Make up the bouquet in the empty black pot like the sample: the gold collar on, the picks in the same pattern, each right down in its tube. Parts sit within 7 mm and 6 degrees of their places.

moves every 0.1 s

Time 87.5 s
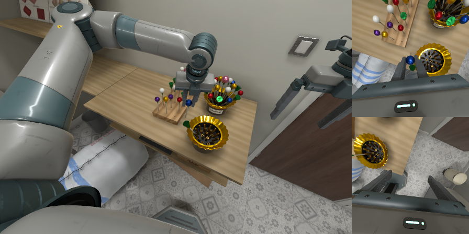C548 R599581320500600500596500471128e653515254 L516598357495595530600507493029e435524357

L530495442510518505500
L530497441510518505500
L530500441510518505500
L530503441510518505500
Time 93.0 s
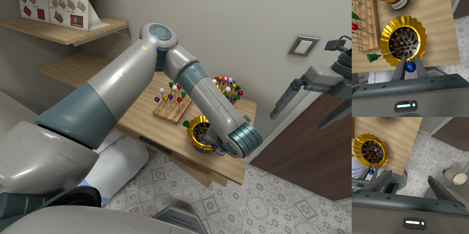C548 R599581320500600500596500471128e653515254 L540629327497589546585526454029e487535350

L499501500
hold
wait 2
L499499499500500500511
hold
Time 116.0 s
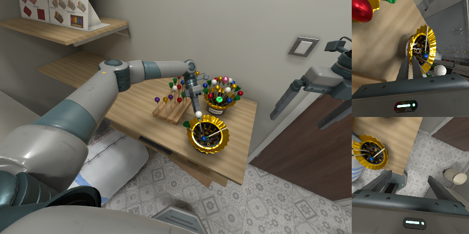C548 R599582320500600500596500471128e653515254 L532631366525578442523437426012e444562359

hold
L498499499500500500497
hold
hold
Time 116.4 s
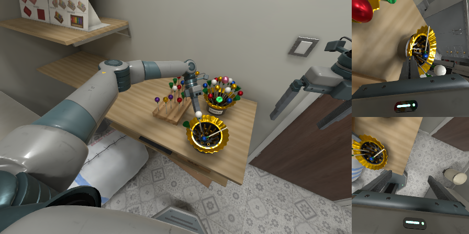C548 R599582320500600500596500471128e653515254 L532631366525578442523437426002e444562359

hold
hold
L499499499501501500496
hold
hold
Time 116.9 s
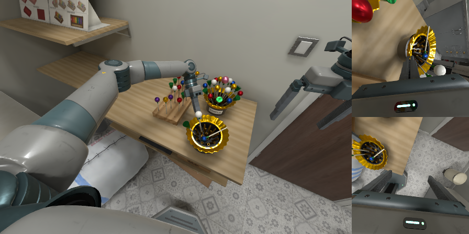C548 R599582320500600500596500471128e653515254 L532631366525577442523437426001e444563359

L499500499501500500509
hold
L498500499501500500509
L498500499500500500509
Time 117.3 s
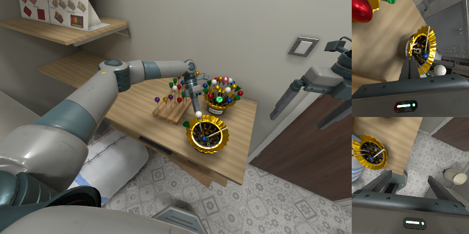C548 R599582320500600500596500471128e653515254 L532631366525578442523437426002e444562359

L498500499500500500509
L499499499500500500509
L499499499500500500509
L499499499500500500509
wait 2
L499499500499500501500
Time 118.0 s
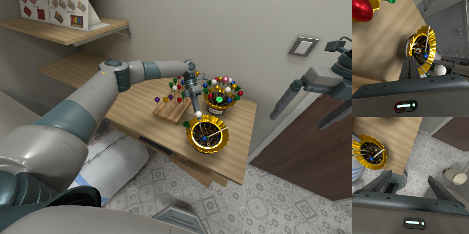C548 R599582320500600500596500471128e653515254 L532631366525577442523437426002e444563359

L499500500498500501500
L500500501496501502500
L501501501495502502500
L502501503495503502500
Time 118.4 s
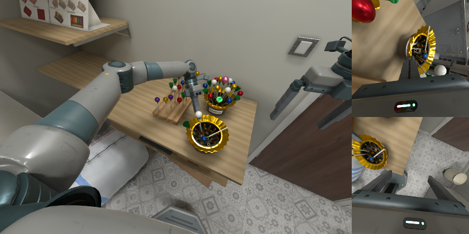C548 R599582320500600500596500471128e653515254 L533631366523575438523434428002e448564359

L503502505496503502500
L504503507496503502509
L504503505496503502500
L503501503497503502500
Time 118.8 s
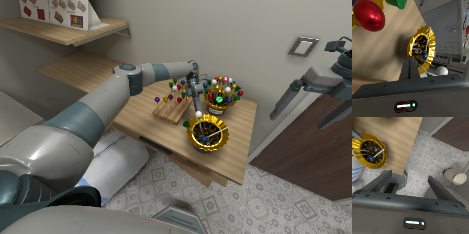C548 R599582320500600500596500471128e653515254 L534633368519572434522431431002e457566358

hold
hold
L498499499
hold
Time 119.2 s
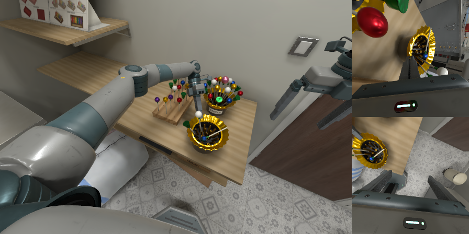C548 R599582320500600500596500471128e653515254 L534633369517572433522430432002e461567358

hold
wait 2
L498500499499500500500
L498502499498500500500
L499504499497500500500
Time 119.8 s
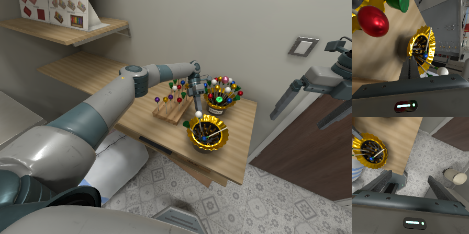C548 R599582320500600500596500471128e653515254 L534633369517571432522430432002e461567357

L499505499496500500500
L499505499496500500500
L498504499497500500500
L499503499498500500500
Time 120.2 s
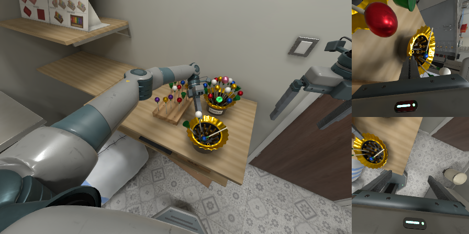C548 R599582320500600500596500471128e653515254 L534635369517568429522427436002e465570356

hold
hold
hold
L498499499500500500518
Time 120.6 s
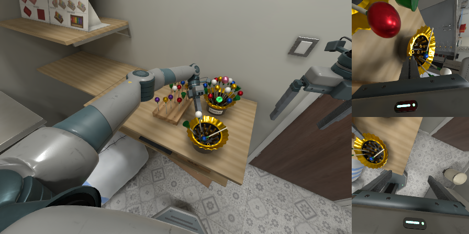C548 R599582320500600500596500471128e653515254 L535636369517567428522426436002e467571356

hold
hold
hold
L498498499500500500503
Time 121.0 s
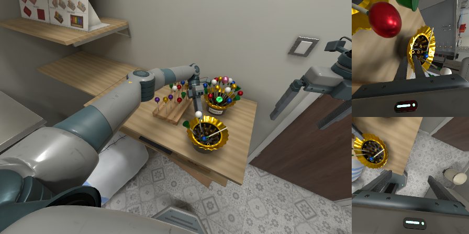C548 R599582320500600500596500471128e653515254 L535636369517567428522426436020e467571356

L498487508502500500500
L499472519503499499512
L505463517507498498500
L514463505510496497500e485469509
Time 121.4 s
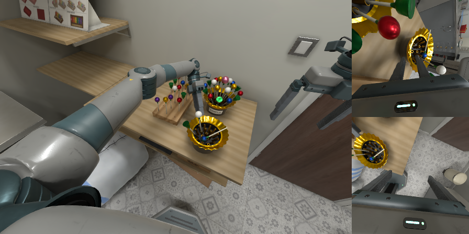C548 R599582319500600500596500471128e653515254 L535629374518569430522428434035e469567356

L519466492512496497500
L522468484514495496500
L522469477516494495500
L521471471518493495500
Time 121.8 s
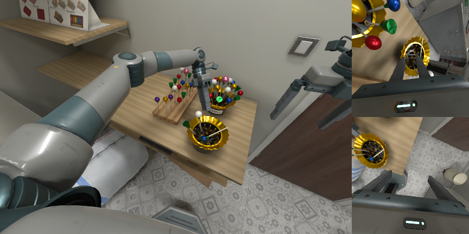C548 R599581319500600500596500471128e653515254 L542619370524579443524438425035e457555359

L518472466520493494500e461463503
L513475462521493494500e462461500
L506478459522492493500e463460498
L499483458522492493500e464459495
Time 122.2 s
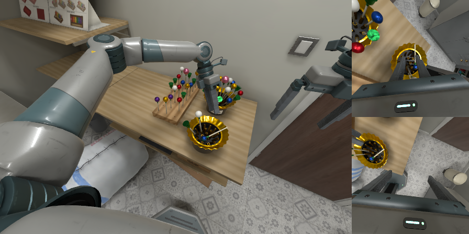C548 R599581320500600500596500471128e653515254 L548610359533588466527457414035e443541360

L491489458522492493500
L484496459522493493500
L478505461522493493500
L473514465522493493500
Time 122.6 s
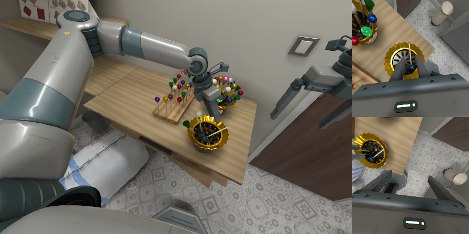C548 R599581320500600500596500471128e653515254 L544608346541591494533479408035e433527357

L472526470521493494500e487504500
L473533476520493494500e491537506
L478539484518494495500e494558510
L484540491516494495500e500563509
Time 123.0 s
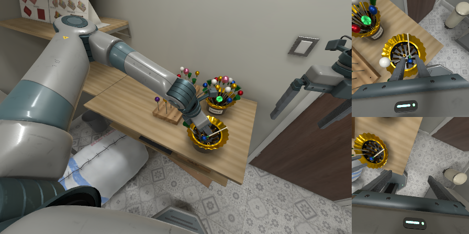C548 R599581320500600500596500471128e653515254 L535618337547586518539498408035e430534358

L489538496513495496500e504556506
Re500499501 L494534498510497497500e505545503
L497522498506498498500e503528502
hold
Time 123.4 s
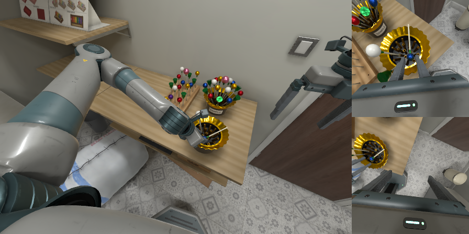C548 R599581320500600500596500471128e653515254 L532631336549581531543508410035e431551360

hold
hold
hold
L503504502
L507508505
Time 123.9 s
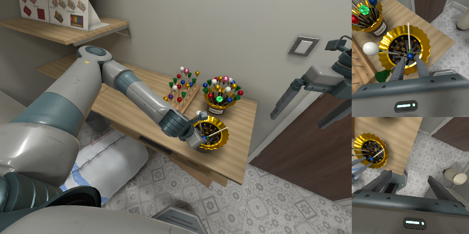C548 R599581320500600500596500471128e653514254 L532631337549581532544508410035e432552360

L509512506
L508512505
L506511504
L505508503
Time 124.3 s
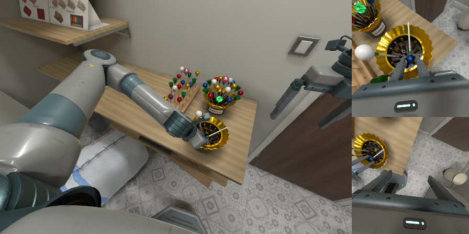C548 R599581320500600500596500471128e653514254 L535636339549581531544508410035e434555360

hold
L501502500
hold
L499500499500500500497
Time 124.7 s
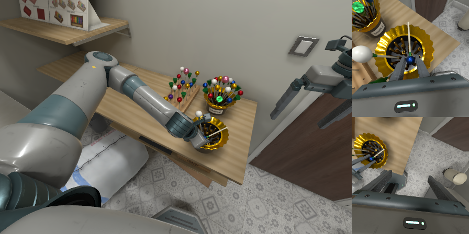C548 R599581320500600500596500471128e653514254 L537637339549581532544508410035e435556360

L499500499500500500496
hold
L499500499500500500497
hold
hold
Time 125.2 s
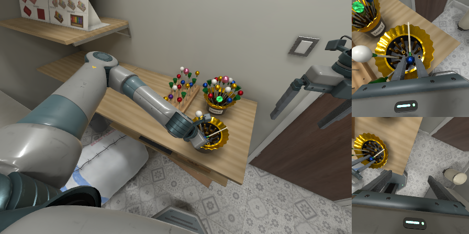C548 R599581320500600500596500471128e653514254 L536637339549581532544508411030e435556360

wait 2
L498491498
L497482497498499501500
Re499499502 L496474497494495505500e508467501
L497472496490491509500e516459501
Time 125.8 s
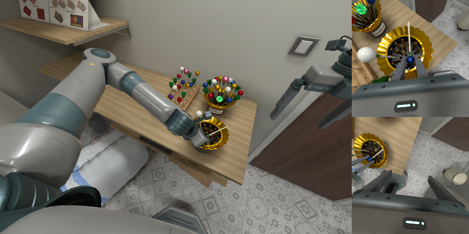C548 R599581320500600500596500471128e653514254 L536633339547583531545507411030e435552360

L498474494487488512500e524455500
L498477493485487513500e524460498
L498479492485486513500e524464497
L498481492485486513500
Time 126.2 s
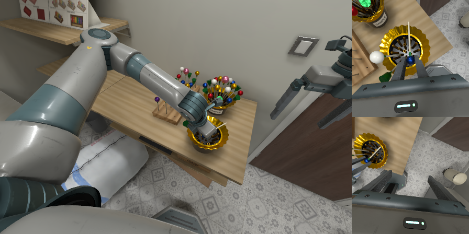C548 R599581320500600500596500471128e653514254 L535625337531592523557501418030e442538360

L498483491485486513500
L499484490485487513500
L499485490485487513500
L499485489485487513500
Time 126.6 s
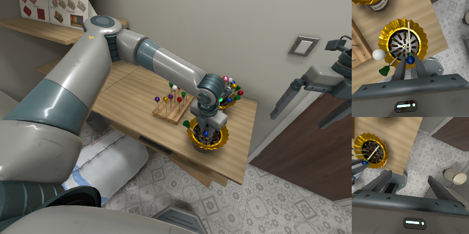C548 R599581320500600500596500471128e653514254 L535620334514599510569497428030e450531358

L499486490485486513500
L500486489485487513500
L500487489485487513500
L500488488485487513500
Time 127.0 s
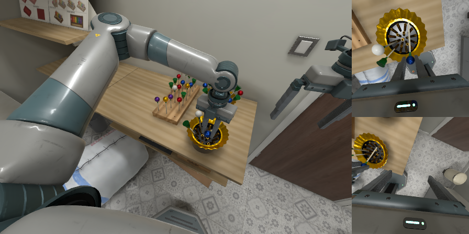C548 R599581320500600500596500471128e653514254 L536615331498600493580497440030e456530357

L500488487485486513500
L501488487485486513500
L501488486485487512500
L502489486485487512500e519508498
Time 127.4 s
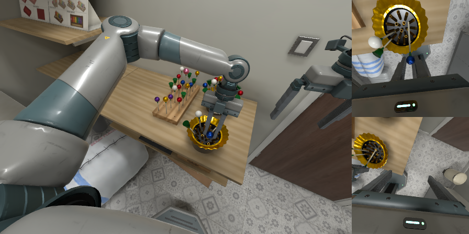C548 R599581320500600500596500471128e653514254 L536612327486596475589501454030e463532357

L502489485485487513500
L502489484485487513500
L502490482485487513500
L503491481485486513500
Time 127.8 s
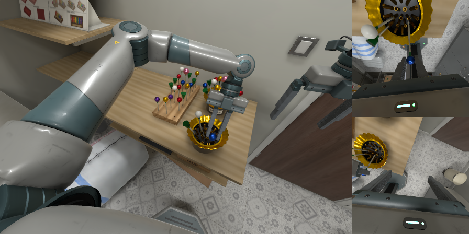C548 R599581320500600500596500471128e653514254 L537608322478587456594508467030e468535356

L504492479485486513500
L505494478486487512500
L505502483489490510500
L504509490492493507500
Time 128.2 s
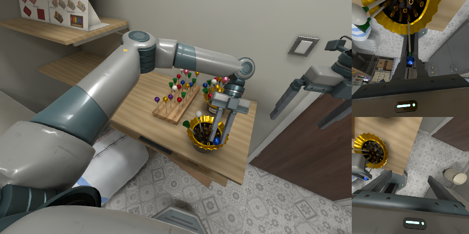C548 R599581320500600500596500471128e653514254 L539607315474575439596517480030e473541356

L502510496
hold
hold
hold
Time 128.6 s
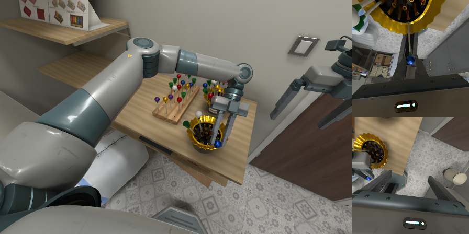C548 R599581320500600500596500471128e653514254 L540609315473571435596520482030e474544355

hold
L499500500
L499500502
L499501502
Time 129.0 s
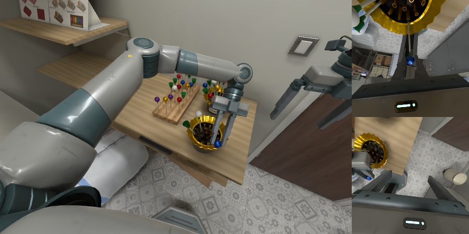C548 R599581320500600500596500471128e653514254 L540610315473572436596520482030e474544356

L499503502
L499506503
L499508504
L499506503
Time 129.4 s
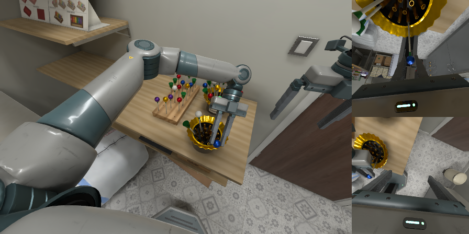C548 R599581320500600500596500471128e653514254 L540612316473572435596520482030e474546356

hold
hold
hold
L498505502
L498510506e505505499
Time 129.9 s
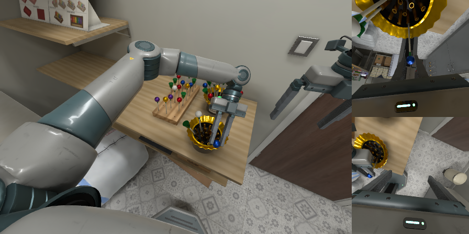C548 R599581320500600500596500471128e653514254 L540613317473572436596520482030e475546356

L498515508
L499516509
L499514507
L498511506
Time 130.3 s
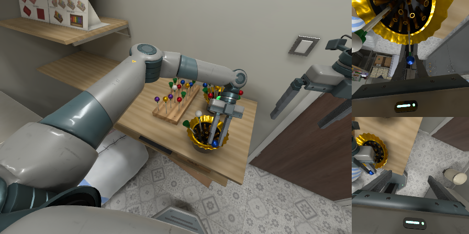C548 R599581320500600500596500471128e653514254 L540618320473572435596520482030e475549355

L498506503
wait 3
L499500500
hold
L499500500500500500510
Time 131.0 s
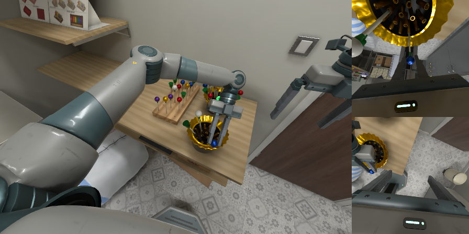C548 R599581320500600500596500471128e653514254 L540619321473571435596520482030e476550355

hold
hold
hold
L501491506
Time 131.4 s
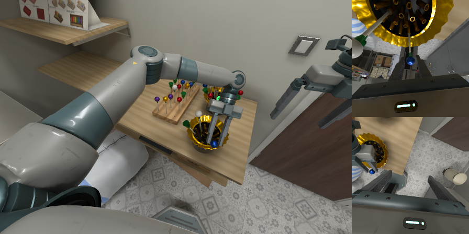C548 R599581320500600500596500471128e653514254 L540619321473571435596520482040e476550355

L506478519502500499500
L509466535505501498500
L508461548509502496500e510470495
L502463557513503494500e503465496
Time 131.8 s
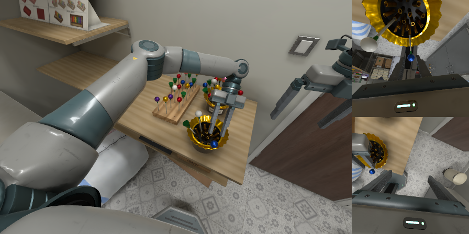C548 R599581320500600500596500471128e653514254 L543611330474575439597519482040e478544354

L495467563517504492500
L488474566519504492500
L483479567521505491500
L480484566522505491500e475473502
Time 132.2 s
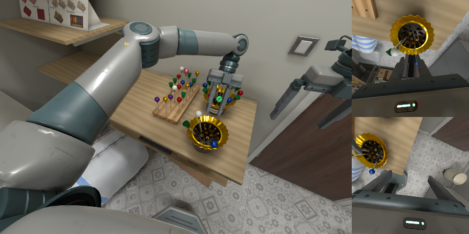C548 R599581320500600500596500471128e653514254 L541602352479587456597514481040e474533354

L478487564522505490500e470475503
L476489563522505490500
L475491563522505490500
L474492563523505491500
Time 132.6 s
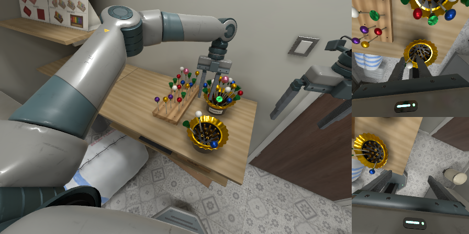C548 R599581320500600500596500471128e653514254 L534598374488597480597507478040e462526356

L472494565523505491500e461490502
L470495566522504491500e460493502
L468495567520504491500e459497501
L467496564518504492500e463502502
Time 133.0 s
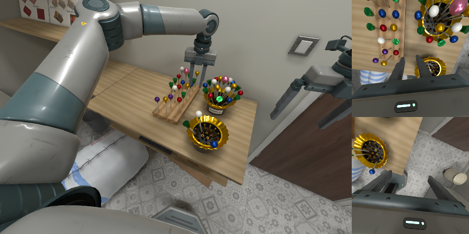C548 R599581320500600500596500471128e653514254 L525596396498600505597503474040e448522356

L468497561515504493500e469507502
L474498547511503495500e479507502
L484499528507501497500
hold
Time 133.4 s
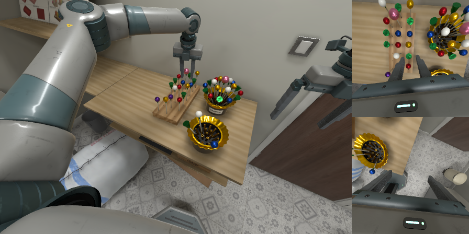C548 R599581320500600500596500471128e653514253 L516596413505598519596500471040e439524356

hold
hold
hold
B499500500
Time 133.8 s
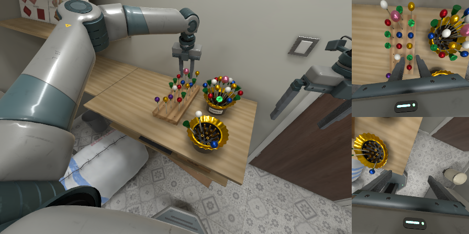C548 R599581320500600500596500471128e653514254 L516596414505598520596501471040e438524357

B491500500
B476500500
R498498496501500500500 B459500500
B448500501
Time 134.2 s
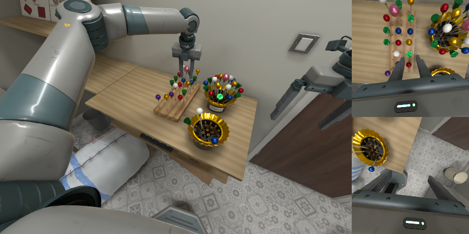C548 R599582318500600499596500471128e652514250 L515597412505598519596501471040e437523353

B445500501
B451500501
B463500500
B481500500
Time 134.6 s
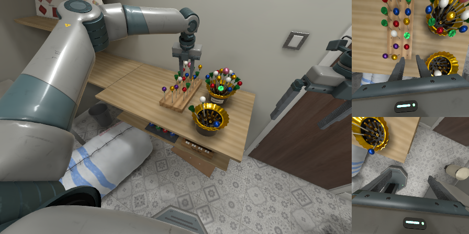C547 R600581320500600501596500471128e654515256 L516595415506598521596501471040e440524360

hold
hold
L499500501
hold
